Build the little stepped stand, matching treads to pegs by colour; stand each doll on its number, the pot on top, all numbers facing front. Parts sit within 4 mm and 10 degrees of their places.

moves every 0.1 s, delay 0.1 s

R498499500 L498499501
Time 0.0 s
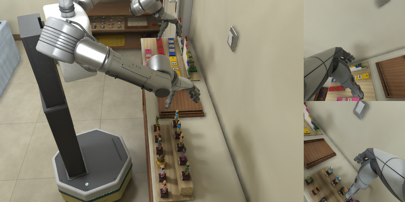C543 R531680442500600500592500540104t509490633i525612635m507613635r489613631e440587400 L526673559500600500409500459103t509510633i525388635m506387635r489387631e472623634

B498502496
B493509484
R498498501 B486518468
B479527452
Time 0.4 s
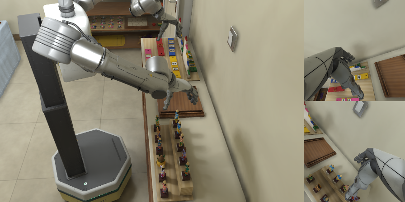C543 R527681439499600500593501538104t509490633i525612635m507613635r489613631e436587400 L525674557499600500407499462103t509510633i525388635m506387635r489387631e472623634

B474534440
B470540432
B468543427
B468543426
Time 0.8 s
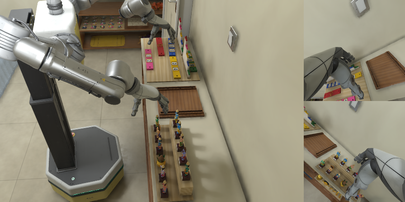C543 R494680427500600500598500521104t509490633i525612635m507613635r489613631e402587404 L513673543500600500402500479103t509510633i525388635m506387635r489387631e475623629

B470540429
L501500500 B474536436
B478530447
B483522461
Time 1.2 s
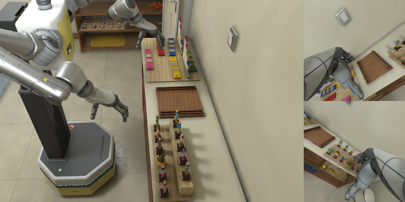C543 R457680420500600500600500501104t509490633i525612635m507613635r489613631e361588416 L498673531500600500400500498103t509510633i525388635m506387635r489387631e478623621

B490512478
L500500500
hold
hold
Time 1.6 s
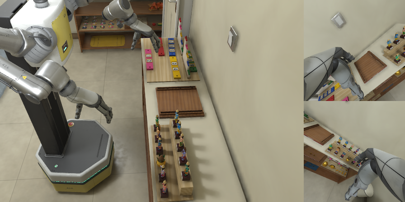C543 R447680420500600500600500496104t509490633i525612635m507613635r489613631e347588422 L494673528500600500400500504103t509510633i525388635m506387635r489387631e479623618

hold
hold
hold
hold
